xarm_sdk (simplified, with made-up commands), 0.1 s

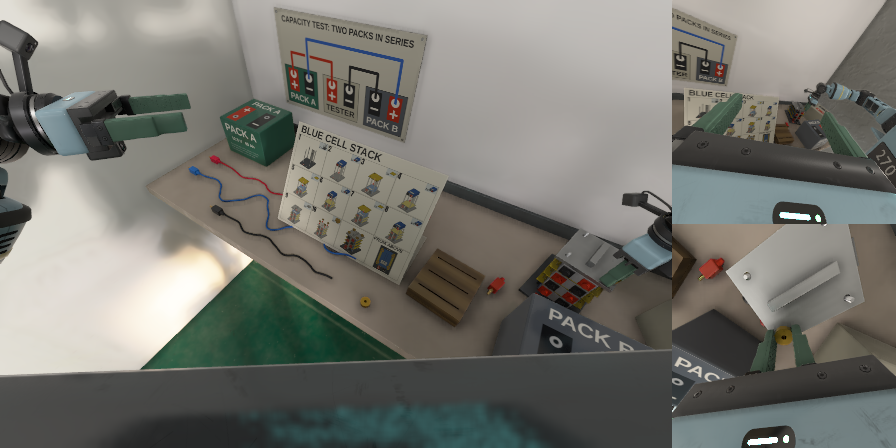R 360 -563 149, 1 0 -100, 33 -94 0, 22. L 456 192 455, 32 -94 -7, -92 -33 23, 110. Base. Camera 96 -3 635, 66 -2 -76, -4 -100 0
right.set_servo_cartesian([360.1, -563.5, 149.0, 179.8, -0.6, 19.2])
right.set_gripper_position(174)
left.set_servo_cartesian([455.5, 192.0, 455.0, 106.3, -76.2, 2.8])
left.set_gripper_position(850)
base.move(0.0, 0.0, 0.0)

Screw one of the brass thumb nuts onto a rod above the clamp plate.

right.set_servo_cartesian([359.4, -563.6, 148.1, 179.9, -0.4, 18.6])
right.set_gripper_position(160)
left.set_servo_cartesian([455.4, 191.9, 455.0, 106.4, -76.2, 2.8])
